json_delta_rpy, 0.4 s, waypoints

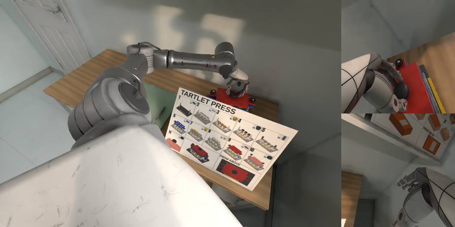R 573 -41 542, 0 0 -100, 100 0 0, 104, tips 9 -10 133, 25 112 135, 7 113 135, -11 113 131. L 657 334 128, 0 0 -100, -80 60 0, 37, tips 14 -24 134, 26 -77 136, 6 -78 136, -11 -46 60. Base. Head 58 53. Camera 96 65 653, 32 51 -80, 84 -54 0

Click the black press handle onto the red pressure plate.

{"right": {"position": {"x": -0.6, "y": -0.1, "z": 0.1}, "ring": {"ring_x": 0.0, "ring_y": -0.1, "ring_z": 0.0}}, "left": {"position": {"x": -35.6, "y": 13.2, "z": 74.2}, "rotation": {"roll": 0.0, "pitch": -0.1, "yaw": 0.0}, "grip": 0.46, "thumb": {"thumb_x": -0.9, "thumb_y": 6.1, "thumb_z": 0.0}, "index": {"index_x": -0.1, "index_y": -6.4, "index_z": -0.1}, "middle": {"middle_x": 0.0, "middle_y": -6.0, "middle_z": -0.3}, "ring": {"ring_x": 0.0, "ring_y": 2.5, "ring_z": 6.1}}, "base": {"forward": -0.1, "left": 0.0, "turn_left": 0.0}}
